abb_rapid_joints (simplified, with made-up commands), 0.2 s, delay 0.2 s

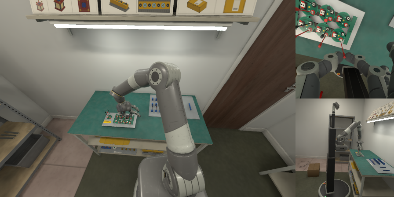R joints -5 41 35 101 -53 62 126, 538 258 169, 1 -11 -99, 10 -99 11, 1, tips 0 -15 175, 30 97 175, 0 10 178, -30 97 176. Torso joints 826. Base. Head -7 46. Camera 20 147 896, 69 -9 -72, -12 -99 0
MoveAbsJ [-4.7,40.8,35.1,101.3,-52.6,61.5,125.6], v10, fine, tool0;
g_MoveTo 1.1;
Set_thumb [0.0,-14.7,175.2];
Set_index [30.3,96.6,175.3];
Set_middle [0.0,9.7,177.9];
Set_ring [-30.3,96.5,175.5];
Set_torso [825.6];
Set_base [0.0,0.0,0.0];
Set_head [-7.1,45.8];

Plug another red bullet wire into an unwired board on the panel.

MoveAbsJ [-4.9,41.8,34.5,101.0,-52.8,60.6,125.9], v40, fine, tool0;
g_MoveTo 0.0;
Set_thumb [0.0,-10.0,173.2];
Set_index [30.3,97.0,175.1];
Set_middle [0.0,2.4,174.8];
Set_ring [-30.3,96.9,175.3];
